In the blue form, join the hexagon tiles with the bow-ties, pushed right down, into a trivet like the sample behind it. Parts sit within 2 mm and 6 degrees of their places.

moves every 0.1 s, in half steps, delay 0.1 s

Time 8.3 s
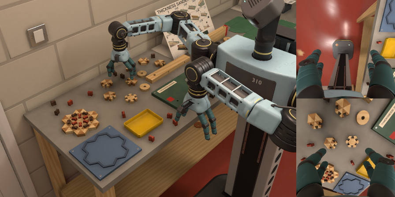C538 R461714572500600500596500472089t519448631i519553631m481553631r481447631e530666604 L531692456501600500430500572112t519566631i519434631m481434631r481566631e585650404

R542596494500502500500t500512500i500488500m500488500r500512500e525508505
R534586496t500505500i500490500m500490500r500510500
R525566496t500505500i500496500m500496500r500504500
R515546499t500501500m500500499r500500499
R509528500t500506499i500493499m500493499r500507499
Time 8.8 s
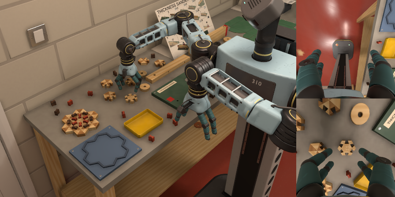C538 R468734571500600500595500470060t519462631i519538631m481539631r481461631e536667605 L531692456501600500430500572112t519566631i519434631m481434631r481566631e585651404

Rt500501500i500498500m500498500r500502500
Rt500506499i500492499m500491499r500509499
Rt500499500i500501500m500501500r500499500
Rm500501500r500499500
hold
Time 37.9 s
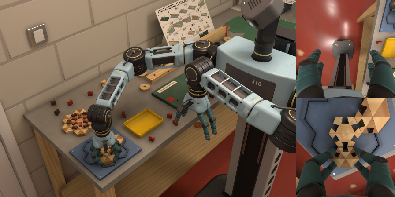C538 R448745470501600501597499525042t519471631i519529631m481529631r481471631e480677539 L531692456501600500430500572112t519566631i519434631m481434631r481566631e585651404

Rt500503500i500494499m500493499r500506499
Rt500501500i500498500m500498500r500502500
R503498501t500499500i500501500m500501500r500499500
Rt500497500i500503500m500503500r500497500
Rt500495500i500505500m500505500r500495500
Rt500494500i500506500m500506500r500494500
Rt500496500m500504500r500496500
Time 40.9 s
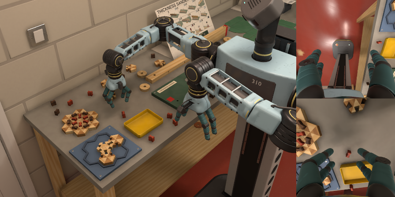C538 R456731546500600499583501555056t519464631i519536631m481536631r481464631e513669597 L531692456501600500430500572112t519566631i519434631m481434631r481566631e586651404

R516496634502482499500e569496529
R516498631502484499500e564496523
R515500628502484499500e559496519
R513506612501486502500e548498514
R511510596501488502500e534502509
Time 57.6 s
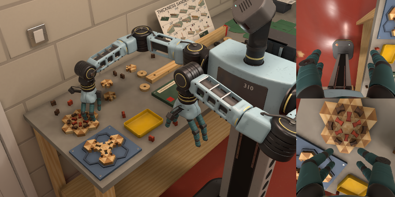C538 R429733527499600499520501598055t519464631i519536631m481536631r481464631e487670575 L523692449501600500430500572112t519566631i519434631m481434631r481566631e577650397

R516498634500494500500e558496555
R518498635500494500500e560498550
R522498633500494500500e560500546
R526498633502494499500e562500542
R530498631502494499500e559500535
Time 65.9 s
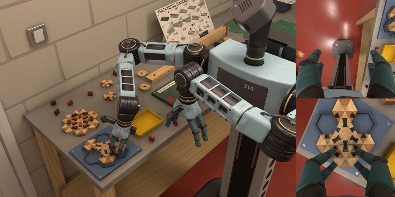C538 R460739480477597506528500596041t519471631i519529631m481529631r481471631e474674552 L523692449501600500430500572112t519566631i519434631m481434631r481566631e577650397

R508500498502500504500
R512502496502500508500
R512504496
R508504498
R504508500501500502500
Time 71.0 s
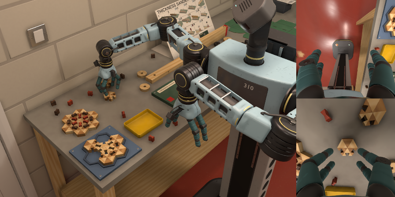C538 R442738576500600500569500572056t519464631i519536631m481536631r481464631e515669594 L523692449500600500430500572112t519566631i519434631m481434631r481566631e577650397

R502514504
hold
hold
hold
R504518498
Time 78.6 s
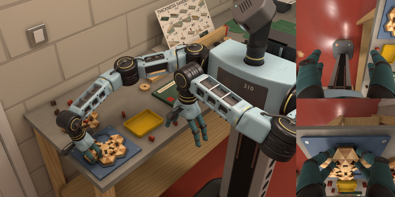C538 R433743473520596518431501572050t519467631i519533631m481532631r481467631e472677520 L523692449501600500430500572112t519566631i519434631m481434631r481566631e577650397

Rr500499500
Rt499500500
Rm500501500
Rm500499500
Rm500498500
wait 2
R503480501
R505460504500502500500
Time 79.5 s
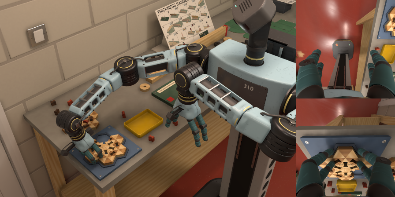C538 R433743473520596518431501572056t518464631i519536631m481537631r481464631e472677520 L523692449501600500430500572112t519566631i519434631m481434631r481566631e577650397

R504446521500512500500
R503444541498522501500
R506456563499532503500
R504468577497540504500
R505482583497544504500
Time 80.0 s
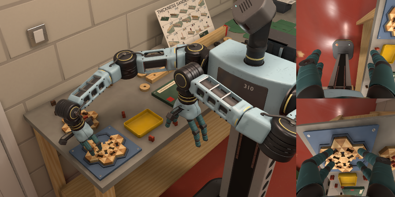C538 R433734479521597515439501579056t518464631i519536631m481536631r481464631e471673529 L523692449501600500430500572112t519566631i519434631m481434631r481566631e577650397

R504490586497546504500
R504496586499546503500
R507498587499546503500
R506498585499546503500
R506498585500546504500
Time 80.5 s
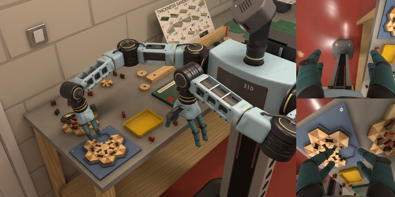C538 R433732497521598507468500595056t518464631i519536631m481536631r481464631e473672550 L523692449501600500430500572112t519566631i519434631m481434631r481566631e577650397

R504498586500546504500
R504500586500546504500
R505500588500546504500
R504500586500546504500
R506498585502546504500
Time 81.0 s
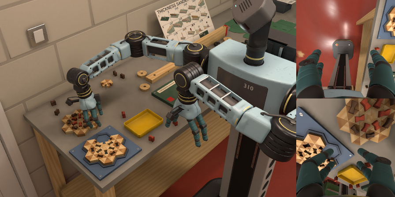C538 R434732515518598499502501600056t518464631i519536631m481536631r481464631e481671566 L523692449501600500430500572112t519566631i519434631m481434631r481566631e577650397

R506498585502544504500
R506498585502544504500
R506498585503544505500
R504498586503546505500
R504498586503546505500
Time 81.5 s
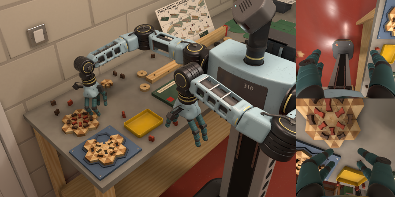C538 R434732534514599494536501593056t518464631i519536631m481536631r481464631e491670579 L523692449501600500430500572112t519566631i519434631m481434631r481566631e577650397

R506500585505546504500e541502535 Le500500500
R505500583505546504500
R505500583504546503500
R506498585504544503500
R506498585504544503500
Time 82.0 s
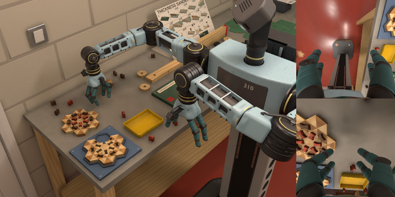C538 R435733552508599492566500575056t518464631i519536631m481536631r481464631e500669586 L523692449501600500430500572112t519566631i519434631m481434631r481566631e577650397

R506498585505544504500
R505500583506546503500
R505498583506546503500
R503498584505546502500
R504498586505546502500e519504510
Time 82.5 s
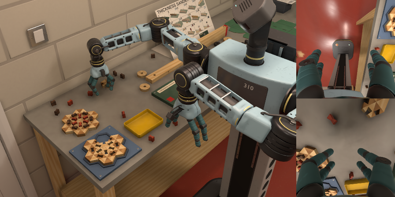C538 R435733572503600494589500546056t518464631i519536631m481536631r481464631e509668591 L523692449501600500430500572112t519566631i519434631m481434631r481566631e577650397

R506500585505546502500
R505500583505546502500
R505504583505544502500
R505506583507544501500
R505510579507542501500
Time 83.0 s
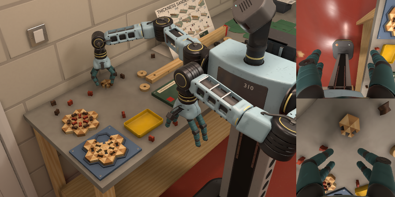C538 R435733589501600496599500517056t518464631i519536631m481536631r481464631e511668593 L523692449501600500430500572112t519566631i519434631m481434631r481566631e577650397

R504514572507540501500
R504522559504532500500
R503528546504524500500
R504530525503514501500
R503524510
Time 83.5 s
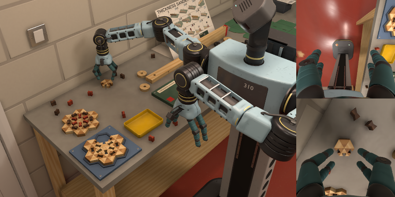C538 R436737604501600499599499489056t518464631i519536631m481536631r481464631e510668592 L523692449500600500430500572112t519566631i519434631m481434631r481566631e577650397

R504514503
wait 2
R502498499
hold
R502502499
R502518499
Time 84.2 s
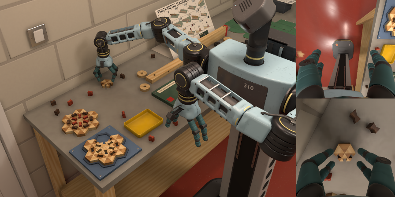C538 R436741605500600500599500487056t518464631i519536631m481536631r481464631e510669592 L523692449501600500430500572112t519566631i519434631m481434631r481566631e577650397

R499536498e487516493 Le496502502
R499540498
R499532498
R502518499
hold
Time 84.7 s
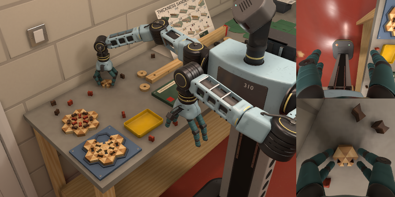C538 R435748605500600500599500487056t518464631i519536631m481536631r481464631e507671591 L522692449501600500430500572112t519566631i519434631m481434631r481566631e577651397

hold
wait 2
Rt500505500i500495500m500495500r500505500
hold
Rt500505500m500495500r500505500
Rt500504500i500495500m500495500r500505500
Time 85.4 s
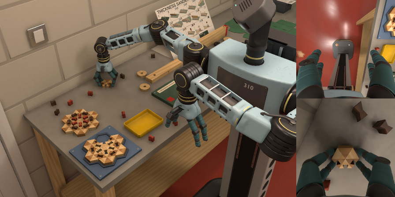C538 R435748605500600500599500487048t518468631i519532631m481533631r481468631e507671591 L522692449501600500430500572112t519566631i519434631m481434631r481566631e577651397

Rt500501500i500498500m500498500r500502500
Rt500504499i500493499m500494499r500507499
R502494499t500506499i500490498m500491498r500509498
R502480499
R504460498m500492499
R504438491500498500500i500492499
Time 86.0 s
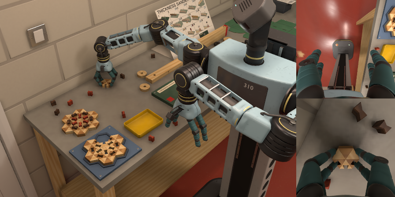C538 R435747605500600500599500487042t518471630i519530630m481529630r481471631e508671591 L522692449501600500430500572112t519566631i519434631m481434631r481566631e577651397

R505424475498496501500
R506428443496494500500
R509444409494490501500e515494508
R510466384493488499500e509502504
R510480373491486500500
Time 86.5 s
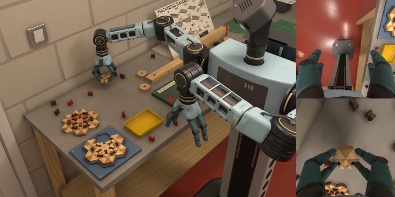C538 R436733594499600498600501491042t518471630i519530631m481529631r481471631e512668593 L523692449501600500430500572112t519566631i519434631m481434631r481566631e577651397

R509490369488486499500
R510496368488486499500
R510498368488486499500
R511498366488486499500
R511496366490486498500
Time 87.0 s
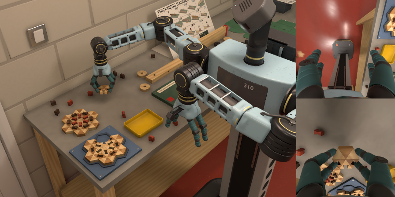C538 R437732566500600492600500501042t518471630i519530631m481529631r481471631e511668593 L522692449501600500430500572112t519566631i519434631m481434631r481566631e577651397

R511496366490486498500e461510482
R510496368490486498500
R510496368488488499500
R511498370488488499500
R511498370488486499500
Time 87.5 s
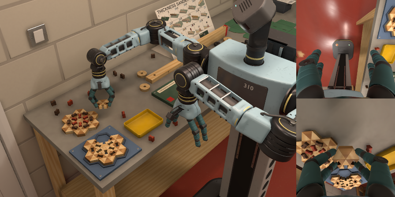C538 R439731538502599485599500511042t518471630i519530631m481529631r481471631e503669588 L522692449501600500430500572112t519566631i519434631m481434631r481566631e577651397

R511498370490486498500
R511500370490486498500
R509508378491488500500
R508516390491490500500
R508526415493492499500
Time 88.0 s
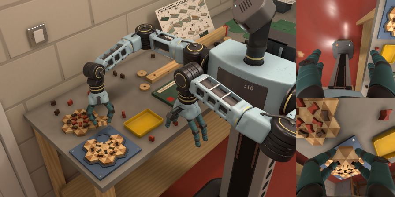C538 R440733508505598479598500521042t518471630i519530631m481529631r481471631e489670576 L522692449501600500430500572112t519566631i519434631m481434631r481566631e577651397

R507532440495494498500
R505530466
R504524487498498501500
R503514496
R503506501
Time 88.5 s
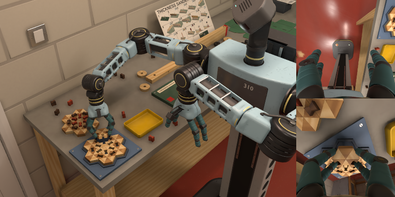C538 R441739500506597477597500524042t518471630i519530631m481529631r481471631e485671572 L522692449501600500430500572112t519566631i519434631m481434631r481566631e577651397

hold
hold
hold
R500498504496500500500
R497498508493500499500
R499500507
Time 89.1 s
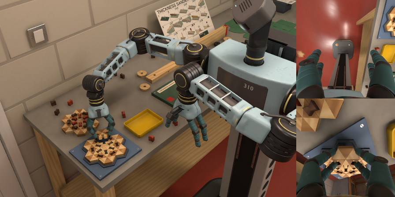C538 R440739500506597475597500524042t518471630i519530631m481529631r481471631e485671572 L522692449501600500430500572112t519566631i519434631m481434631r481566631e577651397

R502504504496500497500
R503508501
R502510499
R504512498
R504512498
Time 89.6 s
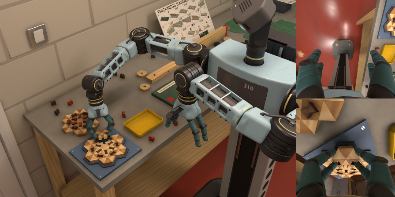C538 R440741501507596473597499524042t518471630i519530631m481529631r481471631e485671572 L522692449501600500430500572112t519566631i519434631m481434631r481566631e577651397

R504510498
R504508498
hold
hold
hold
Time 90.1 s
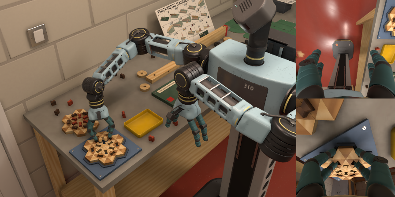C538 R440743500507596473597499524042t518471630i519529631m481529631r481471631e485672572 L523692449501600500430500572112t519566631i519434631m481434631r481566631e577651397

hold
Rt500503500i500494499m500494499r500506499
Rt500501500i500498500m500498500r500502500
Rt500499500i500501500m500501500r500499500
Rt500497500i500503500m500503500r500497500
Rt500495500i500505500m500505500r500495500
Rt500494500i500506500m500506500r500493500
Rt500496500i500504500
Rm500502500r500497500
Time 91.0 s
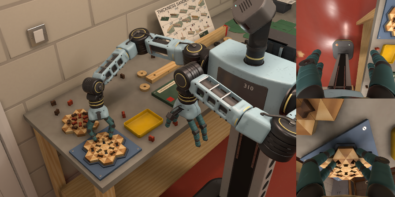C538 R440743501507596474597499524052t518466631i519534631m481534631r481467631e485672572 L522692449501600500430500572112t519566631i519434631m481434631r481566631e577651397

hold
hold
R503482501t500512500i500488500m500488500r500512500
R505464497501498502500
R519446488504492503500t500512500i500488500m500488500r500512500
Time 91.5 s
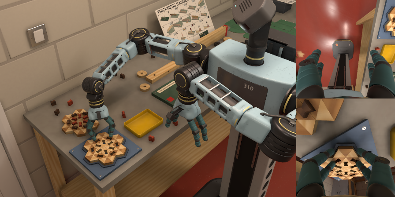C538 R440742501507596474597499524045t518470631i519531631m481531631r481469631e485672572 L522692449501600500430500572112t519566631i519434631m481434631r481566631e577651397

R538440473508486503500t500511500i500488500m500488500r500512500
R564450458513478504500t500502499i500497499m500496499r500504499
R583462443516470505500t500505499i500491498m500491498r500509498
R595476435517466507500t501500500i500499500m500499500r500501500
R596486434518464509500t500504500i500495499m500495499r500505499e469496453 Le500500500
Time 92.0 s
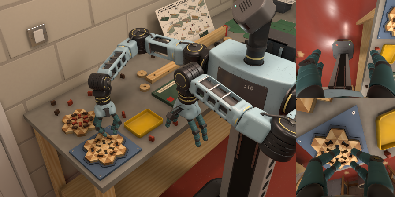C538 R451732493507598482593500538021t518481630i519518630m481518630r481482630e484671571 L523692449501600500430500572112t519566631i519434631m481434631r481566631e577651397

R597494436518464509500t500502501i500499501m500499501r500502501
R595498439516464510500t500501500i500498500m500498500r500502500
R587504446515468508500t500504499i500493498m500493498r500507498
R573508453512474510500t500501500i500499500m500499500r500501500
R556510464508480507500t500504499i500496499m500495499r500505499
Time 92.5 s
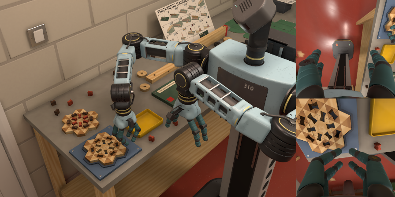C538 R471731480503600496580500560013t519485630i519514630m481513630r481486630e477670559 L523692449501600500430500572112t519566631i519434631m481434631r481566631e577651397

R542508473505486504500t500499501i500501501m500501501r500499501
R526504484504492503500i500503502m500503502r500497502
Rm500504501
Ri500502501m500503501r500497501
hold
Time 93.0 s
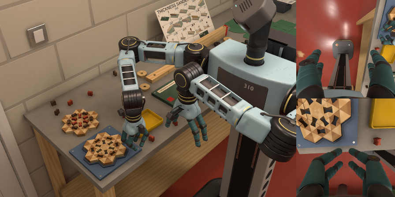C538 R477733476500600500575500566015t519484631i519515631m481515631r481485631e474671552 L523692449501600500430500572112t519566631i519434631m481434631r481566631e577651397

hold
B498500500
B493500500
B485500500
B476500500
B467500500
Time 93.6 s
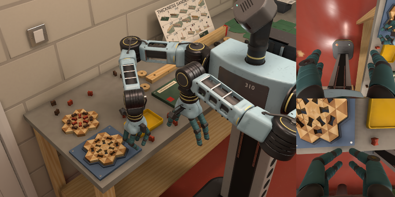C538 R479733478500600500575500566015t519484631i519516631m481516631r481484631e476671554 L525692451501600500430500572112t519566631i519434631m481434631r481566631e579650399

B459500500
B453500499
B447500499
B441499500
B436499500
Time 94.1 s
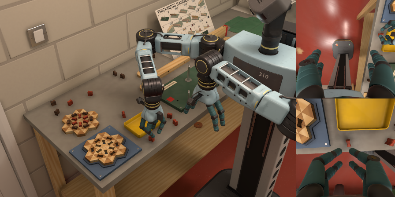C538 R497733495500600500575500566015t519484631i519516631m481516631r481484631e492671569 L542692468501600500430500572112t519566631i519434631m481434631r481566631e594650414

B432500500
B429500499
B427500499
B426500499
B426500500
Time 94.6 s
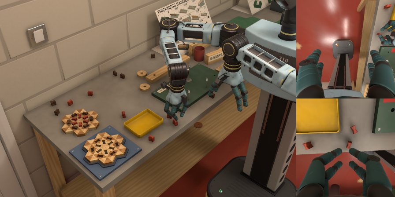C538 R523733521500600500575500566015t519484631i519516631m481516631r481484631e517671594 L568692494501600500431500572112t519566631i519434631m481434631r481566631e619650439

B427499500
B429499500
B431500499
B435500499
B441500500
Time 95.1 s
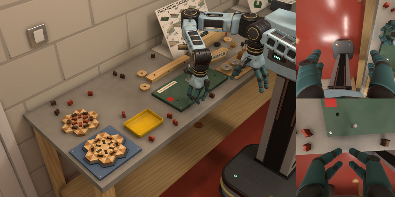C538 R552733550500600500575500566015t519484631i519516631m481516631r481484631e549671625 L597692522501600500431500572112t519566631i519434631m481434631r481566631e651651470

B447499500
B453500500
B460500500
B467500500
B475499499
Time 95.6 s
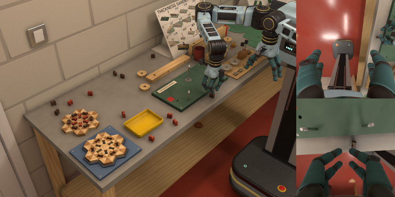C538 R568733566500600500575500566015t519484631i519516631m481516631r481484631e566671641 L614692539500600500431500572112t519566631i519434631m481434631r481566631e668651486

B484500499
B493500500
hold
hold
hold
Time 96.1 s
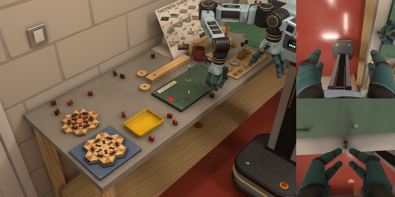C538 R571733568500600500575500566015t519484631i519516631m481516631r481484631e569671644 L616692541501600500431500572112t519566631i519434631m481434631r481566631e671651489

hold
R512514505
R515530503
R513536502
R507526501
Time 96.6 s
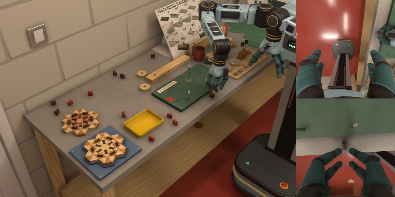C538 R572736569500600500575500566015t519484631i519516631m481516631r481484631e569672645 L617692542500600500431500572112t519566631i519434631m481434631r481566631e670650489

R504514500
hold
hold
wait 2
R499504498
R497512495499500498500
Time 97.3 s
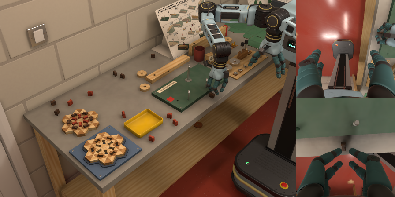C538 R573739569500600500575500566015t519484631i519516631m481516631r481484631e569673644 L617692541501600500431500572112t519566631i519434631m481434631r481566631e670651489

R497524495
R500534496
R501534497
R502528499
hold
